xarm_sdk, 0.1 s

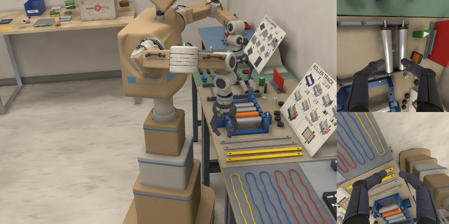R 342 -327 186, 0 0 -100, -98 18 0, 27, tips 0 -22 146, 0 21 147. L 381 422 95, 26 8 -96, 92 29 27, 37, tips 0 27 146, 0 -27 147. Base. Camera 458 -1535 995, -23 83 -50, 97 24 -5
right.set_servo_cartesian([341.7, -326.6, 185.6, -180.0, 0.1, -100.5])
right.set_gripper_position(183)
right.move_thumb(0.0, -22.2, 145.8)
right.move_index(0.0, 21.5, 146.7)
left.set_servo_cartesian([380.9, 421.7, 94.7, 164.1, -0.1, 107.4])
left.set_gripper_position(250)
left.move_thumb(0.0, 27.0, 145.7)
left.move_index(0.0, -26.6, 146.7)
base.move(0.0, 0.0, 0.0)

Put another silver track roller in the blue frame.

right.set_servo_cartesian([341.7, -326.7, 185.6, -180.0, 0.1, -100.5])
right.set_gripper_position(184)
right.move_thumb(0.0, -22.5, 146.2)
left.set_servo_cartesian([380.6, 421.5, 81.2, 164.1, -0.1, 107.4])
left.set_gripper_position(249)
left.move_thumb(0.0, 27.1, 145.7)
left.move_index(0.0, -25.9, 146.6)
base.move(0.0, 0.2, 0.0)
